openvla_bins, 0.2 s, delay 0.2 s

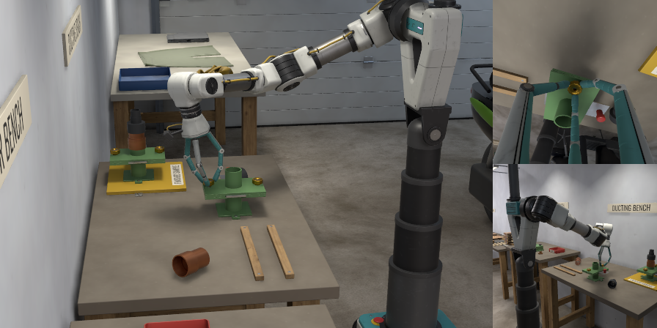R -112 47 2236, 21 91 35, 9 -37 92, 25, tips 0 -18 198, 15 9 198, -17 11 199. Camera 1707, 0 -94 -33

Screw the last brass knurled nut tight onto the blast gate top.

128 128 128 128 128 128 14 128 128 128 128 128 128 128 128 128
